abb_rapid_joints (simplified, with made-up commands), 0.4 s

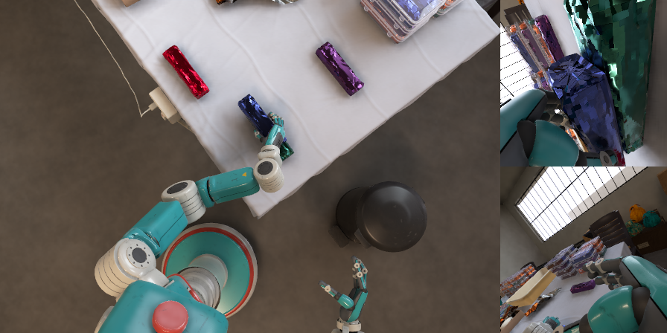R joints 23 63 -15 125 -74 19 -125, 355 -98 246, 4 100 0, 100 -4 2, 63, tips 10 -8 81, 14 69 82, 3 70 83, -8 70 80, -19 69 68. L joints 39 17 -27 82 -29 -81 -1, 446 242 42, -3 82 -57, -100 1 6, 43, tips 10 -6 82, 14 -61 83, 3 -59 83, -8 -54 80, -18 -56 72. Torso joints 279. Camera 295 92 1003, 6 9 -99, 80 -60 -1
T_ROB_R: MoveAbsJ [23.0,63.1,-15.3,125.2,-74.3,18.8,-125.4], v10, fine, tool0;
T_ROB_R: g_MoveTo 63.4;
T_ROB_R: Set_thumb [9.8,-7.6,81.3];
T_ROB_R: Set_index [13.9,69.4,82.1];
T_ROB_R: Set_middle [2.6,69.8,82.7];
T_ROB_R: Set_ring [-8.3,70.1,80.3];
T_ROB_R: Set_little [-18.6,68.6,67.6];
T_ROB_L: MoveAbsJ [38.7,16.5,-26.9,81.6,-29.1,-81.4,-0.7], v10, fine, tool0;
T_ROB_L: g_MoveTo 43.5;
T_ROB_L: Set_thumb [10.3,-6.4,82.3];
T_ROB_L: Set_index [13.9,-60.8,83.1];
T_ROB_L: Set_middle [2.5,-58.8,82.8];
T_ROB_L: Set_ring [-8.2,-54.2,80.5];
T_ROB_L: Set_little [-18.4,-55.9,72.1];
Set_torso [278.8];

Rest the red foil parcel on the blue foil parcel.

T_ROB_L: MoveAbsJ [38.7,16.7,-26.8,82.2,-28.9,-81.7,-1.1], v10, fine, tool0;
T_ROB_L: g_MoveTo 56.0;
T_ROB_L: Set_thumb [10.3,2.6,82.3];
T_ROB_L: Set_index [13.9,-63.0,83.0];
T_ROB_L: Set_middle [2.5,-63.8,82.8];
T_ROB_L: Set_ring [-8.2,-64.0,80.4];
T_ROB_L: Set_little [-18.3,-64.6,70.1];
